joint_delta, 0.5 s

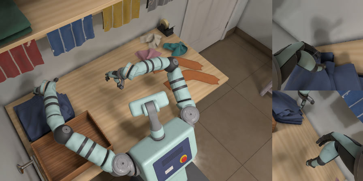R joints 135 50 -59 102 117 -112 99, 559 9 1003, 9 3 -100, 93 35 9, 60, tips 13 3 104, 18 76 106, 4 75 105. L joints 136 64 -110 56 107 -72 89, 804 363 891, 16 -8 -98, -75 -66 -6, 26, tips 13 -20 104, 18 -59 105, 3 -59 106. Torso joints 40. Base. Camera -124 370 2052, 44 -34 -83, -59 -80 2

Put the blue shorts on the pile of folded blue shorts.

R500500500500500500500501t500500500i500500500m500500500 L475539563533515543265500t500500500i500500500m500501500 B500500500
